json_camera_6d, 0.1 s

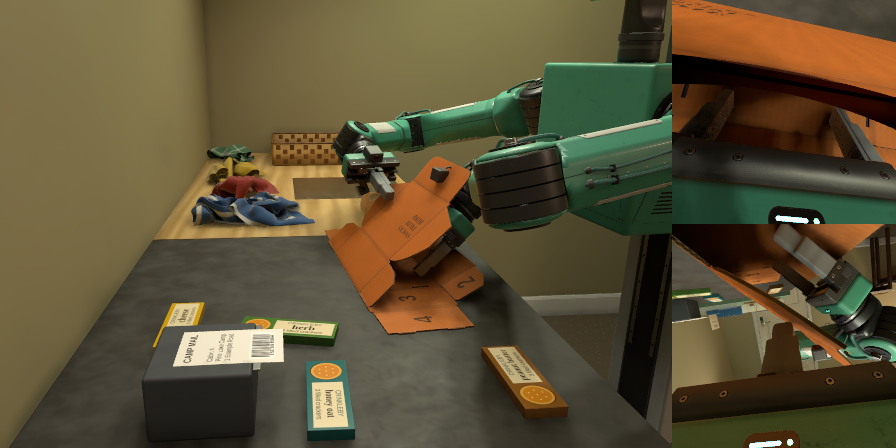R 103 -61 1131, 32 60 -73, 94 -9 34, 0. L 143 64 1078, -71 71 6, -20 -28 94, 103. Base. Camera 382, 0 -96 -28
{"right": {"position": [0.103, -0.061, 1.131], "rotation": [-0.141, 0.792, 0.594, 0.938, -0.086, 0.337], "gripper": 0.000}, "left": {"position": [0.143, 0.064, 1.078], "rotation": [-0.679, -0.653, -0.336, -0.199, -0.276, 0.940], "gripper": 0.103}, "base": [0.000, 0.000, 0.000]}

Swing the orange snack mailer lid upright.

{"right": {"position": [0.105, -0.059, 1.132], "rotation": [-0.139, 0.792, 0.595, 0.935, -0.093, 0.343], "gripper": 0.000}, "left": {"position": [0.142, 0.079, 1.080], "rotation": [-0.701, -0.632, -0.332, -0.200, -0.273, 0.941], "gripper": 0.103}, "base": [0.000, 0.000, 0.000]}
